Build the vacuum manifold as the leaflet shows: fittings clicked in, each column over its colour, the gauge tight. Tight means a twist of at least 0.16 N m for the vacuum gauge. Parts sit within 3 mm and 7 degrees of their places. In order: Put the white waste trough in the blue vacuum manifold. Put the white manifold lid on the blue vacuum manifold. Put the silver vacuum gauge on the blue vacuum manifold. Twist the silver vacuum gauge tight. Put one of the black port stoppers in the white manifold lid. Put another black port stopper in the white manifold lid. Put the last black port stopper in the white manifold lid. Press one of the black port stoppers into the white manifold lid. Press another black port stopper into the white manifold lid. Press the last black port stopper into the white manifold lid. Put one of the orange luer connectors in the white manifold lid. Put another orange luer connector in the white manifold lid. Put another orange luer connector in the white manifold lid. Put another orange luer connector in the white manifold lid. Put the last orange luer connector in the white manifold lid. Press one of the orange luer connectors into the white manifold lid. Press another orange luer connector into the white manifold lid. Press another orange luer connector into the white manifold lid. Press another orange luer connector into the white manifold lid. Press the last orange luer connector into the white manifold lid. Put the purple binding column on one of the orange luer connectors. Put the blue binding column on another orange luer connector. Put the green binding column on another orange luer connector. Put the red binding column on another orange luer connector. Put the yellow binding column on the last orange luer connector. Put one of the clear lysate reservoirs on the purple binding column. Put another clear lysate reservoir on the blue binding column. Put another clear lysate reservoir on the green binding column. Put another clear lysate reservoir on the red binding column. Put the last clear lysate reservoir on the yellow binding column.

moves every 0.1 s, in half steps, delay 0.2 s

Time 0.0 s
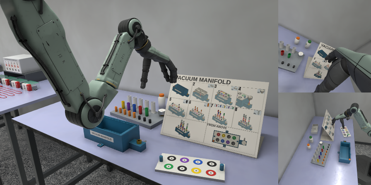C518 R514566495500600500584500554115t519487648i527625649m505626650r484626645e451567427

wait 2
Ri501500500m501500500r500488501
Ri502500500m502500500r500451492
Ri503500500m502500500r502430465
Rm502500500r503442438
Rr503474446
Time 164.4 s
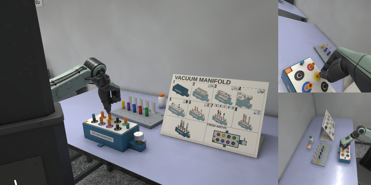C518 R458599510501600507528493596000t519547649i523561650m508552586r486548577e389556420

R500524500i501496499
R500530500t501504499
R497542500m500500501r500500501
R497548500t501507498i501492498
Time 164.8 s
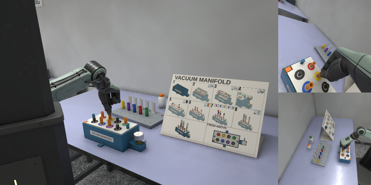C518 R458601510502600507527492596000t518549649i522563651m508552583r486549574e389556419

Rt501510497i501488496m500500498r500501498
R500538503m500500496
R499520504r500501497
R500506503i502487496m500500496r500501497
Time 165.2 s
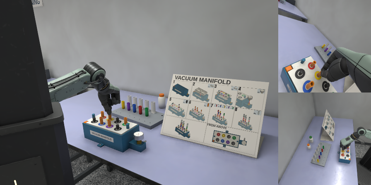C518 R458602510502600508527492596000t519551648i522564651m508552582r486550573e389556419

R500494503i502488496r500501497
R490486507500496500500t502506499i501493498m500501498
R474482519501490499500t501505499i500497499m500500503r500499502
R461486529500486500500t501504499i500499500m500500506r500498505
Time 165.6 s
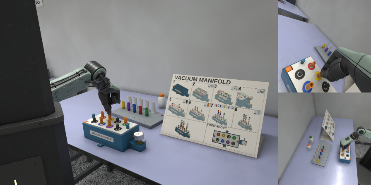C518 R457601511501600507527493596000t518549649i522562650m508553578r486551569e389556420

R457492534500484500500t501503499i500499500m500500508r500498507
R467502526500488500500m500500506r500499506
R482514516t501508498i501492498m500500502r500500502
R493522504501498501500t501507498i501493498m500500499r500500499
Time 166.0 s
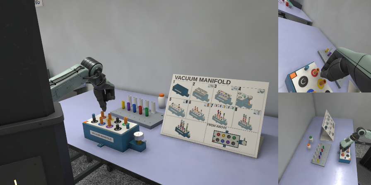C518 R450598516501600507518493598000t519549649i522564651m508553583r486549574e391556420

R497528500t501506498i501495498m500500498r500500498
R500530500t501503499i501497499m500500499r500500499
R499542499m500500501r500500501
R500546500t502505499i501496499m500500502r500500502
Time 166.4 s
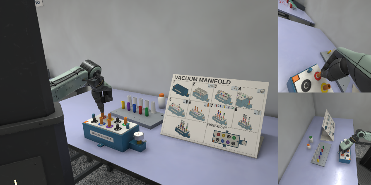C518 R448601518501600507515493599000t518550649i522563651m508553585r486549575e391556420

R499546501t502506499i501493498m500500501r500500501
R499538501t502506499m500500499r500500499
R499522501t502507498i501490497m500500496r500500497
R500506503t502506499i501492498r500500497
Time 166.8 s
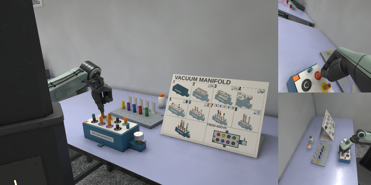C518 R448602518502600508515492598000t518551648i523564651m508553586r486549577e391556419

R499494501t502505499
R500488489t502503499i500496499m500500501r501500500
R503486467501498499500t501501500i499499500m500500504r500500503
R504486449500494500500m500500505r500500504
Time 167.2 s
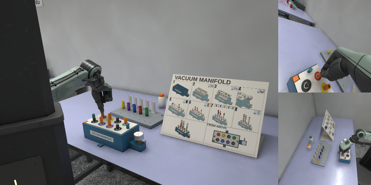C518 R448601518501600507515493599000t518549649i523562650m508553582r486549573e390556419

R505490439500494500500t501508498i501493498
R507494440500494500500t502509497m500500499r500500499
R504502449500494500500m500500497
R503508465t502505498i501495498
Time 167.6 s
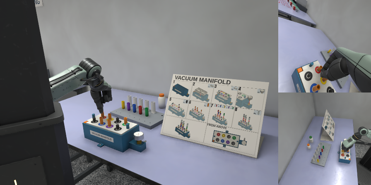C518 R449598507501600508512492599000t518549649i522564651m508552587r486549577e384555416

R502516480t501502499i500497499m499500500
R501522493t501502500i500499500m500500502r500500502
R500528497t501502499i500501500m500500503r500500503
R500532500t501503499m500500503
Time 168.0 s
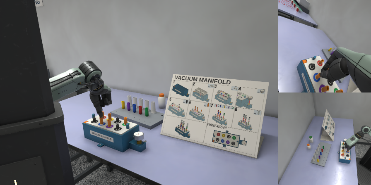C518 R449600500501600508510492599000t518547649i522562650m508552585r486549575e381554415

R497542500t502507498i501493498m500500501r500500501
R499546501t502511497i502487496m500500496r500500496
Rm500500496
R500536506m500500496
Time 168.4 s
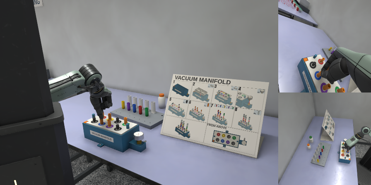C518 R449602499502600509510491599000t518551648i522565651m508552587r486549578e381554415

R500520506i502487496m500500496r500501497
R499506504r500501497
R500494503t503509498i502489497m500500496r500501497
R508486494499498501500t502504499i501496499m500501498
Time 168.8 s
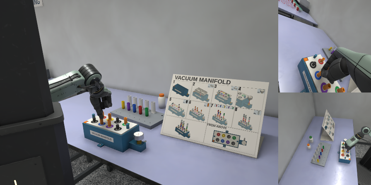C518 R449602499501600508510492599000t518550648i522563651m508553581r486550573e381555415

R525482479500496500500m500500502r500500502
R539486471500496500500t502507498i501492498m500500504
R544492468500496500500
R536504473500496500500t502508498i501491497m500500501
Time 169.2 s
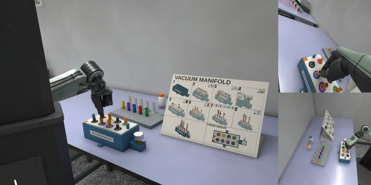C518 R453599497501600507508493599000t518550649i523564651m508553580r486550572e383555418

R519516488m500500499r500500499
R505524494m500500498
R500528497t502505498i501494498r500500498
R500530500t502502499i501497499m500500501r500500501
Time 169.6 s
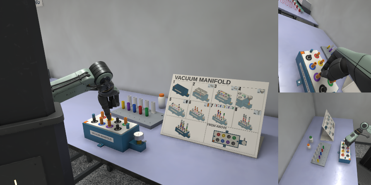C518 R459601492500600508506492600000t518550649i522563651m508553582r486550573e385555421

R499542501t503506498i502489497m500500502
R499546501t502510497i502484495m500500499r500500499
R497546503m500500497r500501497
R499536504t502509498m500500496
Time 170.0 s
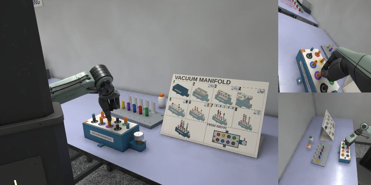C518 R460602492501600508506492599000t518552647i522565651m508553582r486550573e385555421

R499520504m500500497r500501497
R500506503m500501497
R499494501r500501498
R510488501500502500500t502500500i500499500m500500501r500500501
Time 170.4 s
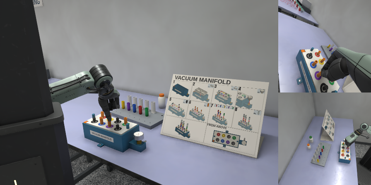C518 R459602492501600508506492600000t517551648i522563651m508553578r486551569e385555420

R530486503500506500500m500499506r500498505
R548488507500508500500m500499509r500497508
R561490511500510500500t502508498i501492498m500500506
R561494511500510500500i501491497m500500501r500500501
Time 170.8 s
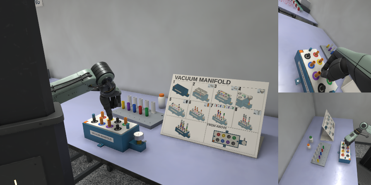C518 R464599493501600507508493599000t518549649i522564651m508553581r486550571e390556423

R551500510500508500500t502506498i501493498m500500498r500501498
R533502506500506500500t502501500i500499500m500500501r500500501
R514500502m500500503r500499503
R503500500t502502499m500500504r500499504
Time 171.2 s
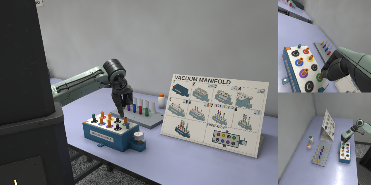C518 R476599495500600507515493599000t518549649i522562650m508553583r486549574e398556427

Rm500500503
Rm500500502r500500502
Rt502504499i501497499r500500501
Rt501505499i501496499m500500499r500500499
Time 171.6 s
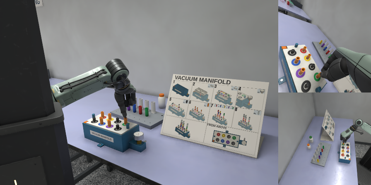C518 R477599495501600507516493599000t518548649i522563651m508552587r486548578e399556427

R501508501t501504499i500498499m500500498r500500498
R504518501t501503499i500499500
R504524501i500499500m500500501r500501500
R503528500t501503499i500501500r500500501
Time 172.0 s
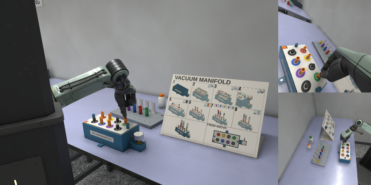C518 R477599495501600507516493599000t518548649i523562650m508552587r486548578e399556427

R499534499t502506499i501496499m500500501
R497546500t503510497i502490496m500500497r500500497
R496546502t503510497i502487496m500500496
Rm500500496r500500497
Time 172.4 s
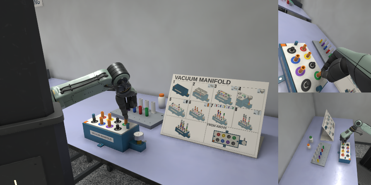C518 R478602495502600508516492598000t517551648i523565651m508552588r486548578e399556427

R496530504m500500496r500500497
R494514503t503509498m500500496r500501497
R497502503
R497492500t503507499i501492498m500500497r500501497
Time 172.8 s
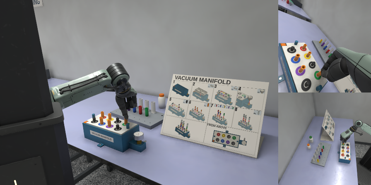C518 R478602495502600508516492598000t517551647i523563651m508553583r486549574e399556427

R497492500t503504500i500496499m500501500r500501499
Rt502501500i499499500m500500504r500499503
R500498500m500500507r500499506
Rt502505498i501494498m500499506r500499506
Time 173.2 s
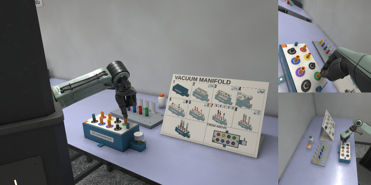C518 R477600495501600507516493599000t517549649i523563651m508553580r486550571e399556427

Rt502507498i501491498m500500502r500500502
Rt503508497i502491497m500500498r500500498
R500496500t502507498i501492498
R500488500t502499499i500501500m500500501r500500501
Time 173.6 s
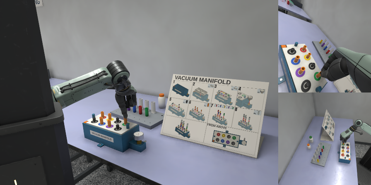C518 R477600495501600507516493599000t518550649i522564651m508552586r486549577e399556427

R500480500t502489499i498515501m500500504r500500504
R500478500t502483500i498520501m500500505r500499505
R499480499i499514499
R500486500i499506499
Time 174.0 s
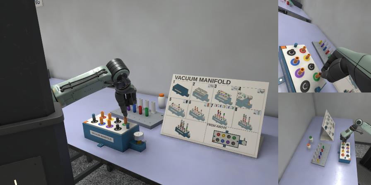C518 R478598495501600507516493598000t519547648i522566651m508552586r486549577e399556427

R500492500t500498500
hold
hold
R500500500
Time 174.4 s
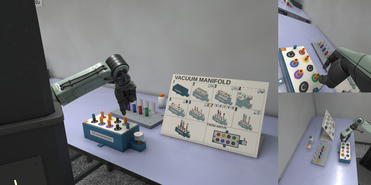C518 R477594495501600507516493599015t520532649i520580650m508552589r486548580e400556427

hold
Rt500503500i500498500
Rt500505500i501496500
Rt500505500i501495500
Rt500504500i501495500
Rt500504500i500496500
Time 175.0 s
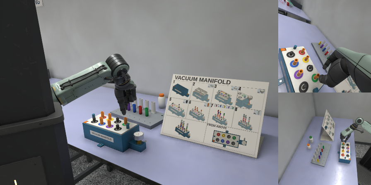C518 R477594495501600507516493599009t520537649i521576650m508552589r486548580e400556427

Rt500504500i500496500
Rt500504500i500496500
Rt500504500i501495500
Rt500504500i501495500
